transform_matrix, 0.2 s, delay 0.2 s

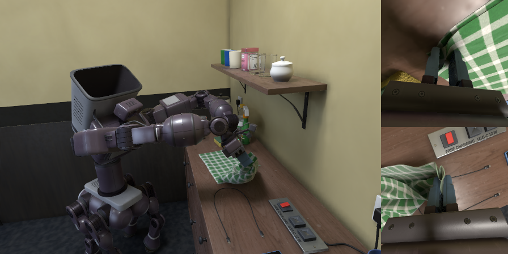R 995 6 1059, 59 18 -79, 51 -84 20, 3. L 716 384 895, 1 0 -100, 13 -99 0, 19. Camera 1368 -771 1509, -60 73 -33, 79 62 -6
right matrix: 0.621 0.512 0.593 0.995 0.521 -0.835 0.176 0.006 0.586 0.200 -0.785 1.059; gripper: 0.003
left matrix: 0.992 0.130 0.010 0.716 0.130 -0.992 0.001 0.384 0.010 0.000 -1.000 0.895; gripper: 0.019

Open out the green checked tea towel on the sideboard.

right matrix: 0.620 0.513 0.594 0.995 0.523 -0.834 0.176 0.007 0.585 0.201 -0.785 1.059; gripper: 0.000
left matrix: 0.991 0.130 0.006 0.717 0.130 -0.992 0.000 0.384 0.006 0.001 -1.000 0.892; gripper: 0.005
